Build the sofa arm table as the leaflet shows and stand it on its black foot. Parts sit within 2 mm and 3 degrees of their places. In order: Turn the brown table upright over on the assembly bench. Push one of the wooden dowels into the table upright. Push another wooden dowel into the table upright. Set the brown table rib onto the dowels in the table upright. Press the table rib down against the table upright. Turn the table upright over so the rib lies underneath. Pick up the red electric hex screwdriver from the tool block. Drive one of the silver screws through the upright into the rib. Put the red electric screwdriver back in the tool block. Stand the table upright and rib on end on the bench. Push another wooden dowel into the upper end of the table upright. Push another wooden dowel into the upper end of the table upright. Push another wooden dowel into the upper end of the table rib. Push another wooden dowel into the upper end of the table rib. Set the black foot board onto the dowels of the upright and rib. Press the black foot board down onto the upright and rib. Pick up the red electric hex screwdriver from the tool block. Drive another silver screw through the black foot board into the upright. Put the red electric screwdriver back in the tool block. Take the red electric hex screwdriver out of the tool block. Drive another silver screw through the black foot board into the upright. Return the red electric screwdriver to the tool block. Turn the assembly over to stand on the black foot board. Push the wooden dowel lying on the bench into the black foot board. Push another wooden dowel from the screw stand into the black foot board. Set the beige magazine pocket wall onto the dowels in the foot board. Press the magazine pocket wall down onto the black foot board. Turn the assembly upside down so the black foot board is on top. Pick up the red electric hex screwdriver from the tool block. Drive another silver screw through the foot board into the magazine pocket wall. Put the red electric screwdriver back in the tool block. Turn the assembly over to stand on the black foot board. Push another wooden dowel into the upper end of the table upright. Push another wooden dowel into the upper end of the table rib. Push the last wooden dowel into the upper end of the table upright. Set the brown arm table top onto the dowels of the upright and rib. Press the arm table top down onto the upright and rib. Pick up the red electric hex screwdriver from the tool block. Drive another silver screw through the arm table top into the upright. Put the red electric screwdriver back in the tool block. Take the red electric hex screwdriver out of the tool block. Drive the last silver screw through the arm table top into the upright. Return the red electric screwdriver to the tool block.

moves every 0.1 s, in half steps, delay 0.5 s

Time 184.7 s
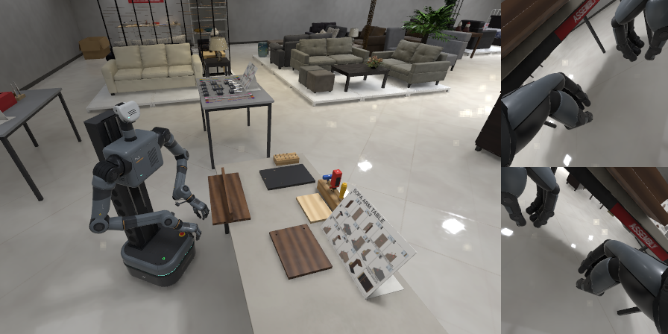C533 R408804526515599503598485514011t516533624i525560625m506560624r486561621e293746496 L414805566513599494407515533011t517467624i525440625m506439625r486440621e366742663

E554442
E570426
E565431
E543455
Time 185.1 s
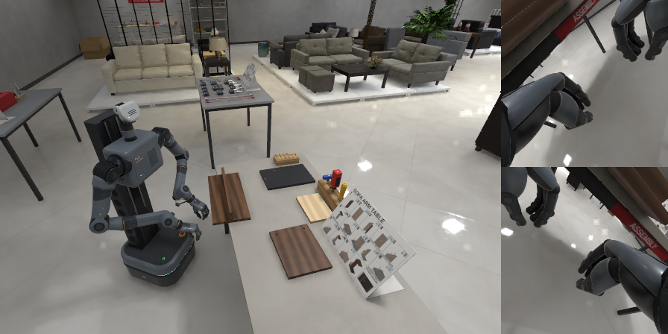C533 R408804526515599503598485514011t516533624i525560625m506560624r486561621e293746496 L414805566513599494407514533011t517467624i525440625m506439625r486440621e366742663

hold
hold
hold
hold
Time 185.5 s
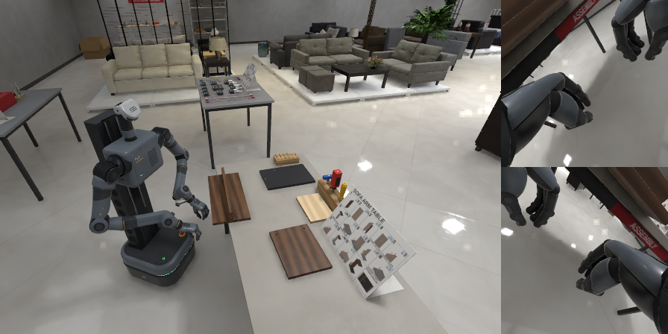C533 R408804526515599503598485514011t516533624i525560625m506560624r486561621e293746496 L414805566513599494407514533011t517467624i525440625m506439625r486440621e366742663

hold
hold
R502480522490510494500t500498500i500503500m500503500r500502500 L500456500
R506460542482520490500t500492500i501508500m500508500r499508500 L500412500
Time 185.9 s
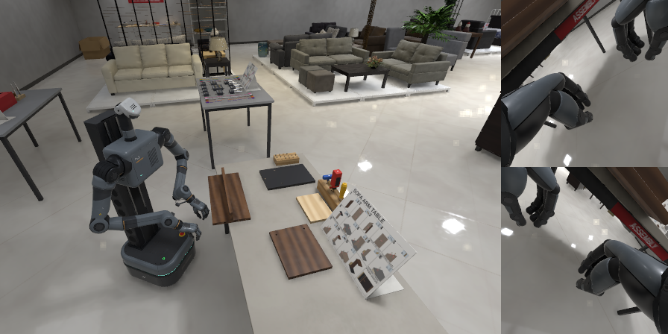C533 R408804526515599503598485514011t516533624i525560625m506560624r486561621e293746496 L414805566513599494407514533011t517467624i525440625m506439625r486440621e366742663

R506452550480524484500t500487500i501513500m500514500r499513500 L500396502e514486516
R506452550480524478500t500487499i501513500m500513500e481508600 L500398502e518488510
R506456544482520474500r499508500e484502564 L502396500e518494504
R506458540486514470500e486498536 L502396500e518498496
R504464538490510466500i500501500e490496512 L504398502e522498492
R504468536492508466500e496498490 L508402504e526498488
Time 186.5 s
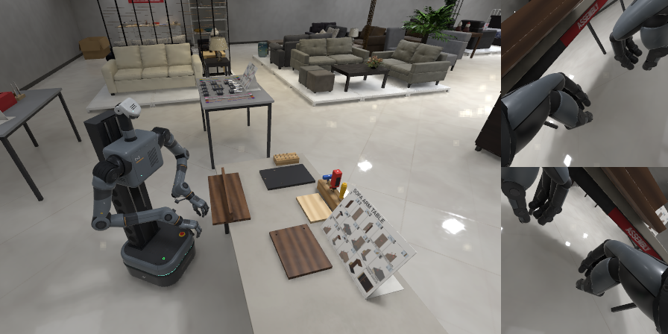C533 R409800529518598496598482508016t516531624i525563625m506563624r486563621e291749506 L414796566513599494407515533011t517467624i525440625m506439625r486440621e366741665

R502476528496504470500e500500482 L512420506502502500500
R502482522498500474500e502500482 L518436508502504502500e508506488
R500486518498500478500e506500480 L520442510500504502500e446544456
R502482518498500476500 L530442516500504500500e379578405
